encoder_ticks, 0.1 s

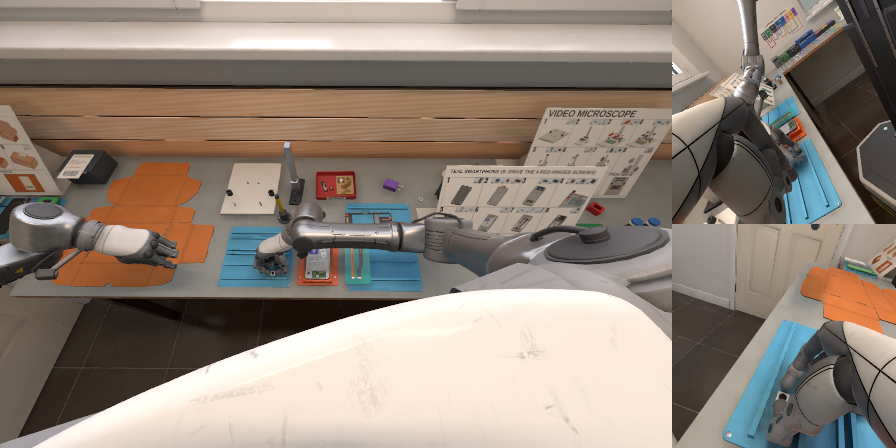R joints 28 22 -65 99 58 -50 -2, 415 88 5, -34 17 -92, 34 94 5, 5, tips 17 35 122, 18 66 124, 7 47 80, -11 44 71. L joints 45 74 -81 88 -33 64 60, 452 300 162, -10 -29 -95, 30 90 -31, 0, tips 22 -47 87, 19 -49 133, 6 -47 80, -11 -44 71. Torso joints 825. Base. Head -18 60. Camera 118 -18 744, 47 -16 -87, -31 -95 0
2372,2299,1313,3173,2705,1484,2029,5,17,35,122,18,66,124,7,47,80,-11,44,71,2557,2890,1121,3052,1673,2771,2729,0,22,-47,87,19,-49,133,6,-47,80,-11,-44,71,825,0,0,2048,1843,2730

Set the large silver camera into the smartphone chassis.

2371,2297,1311,3168,2705,1486,2026,5,17,35,122,18,66,124,6,47,80,-11,44,72,2557,2890,1121,3051,1673,2772,2729,0,23,-48,87,18,-51,134,6,-47,80,-11,-44,71,825,0,0,2048,1844,2730
